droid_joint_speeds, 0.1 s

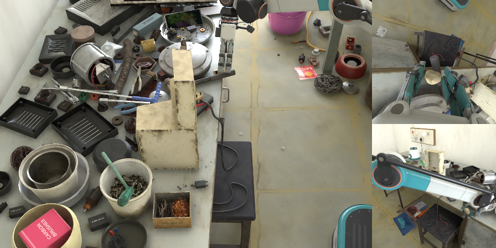R joints 30 78 114 24 103 -34, 773 -319 38, -1 46 -89, -12 88 46, 52. Torso joints 92. Camera 526 963 1114, 21 -65 -73, -96 -26 -5

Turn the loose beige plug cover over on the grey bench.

[0.00, 0.00, 0.01, 0.00, 0.00, 0.00, 0.57, 0.000]
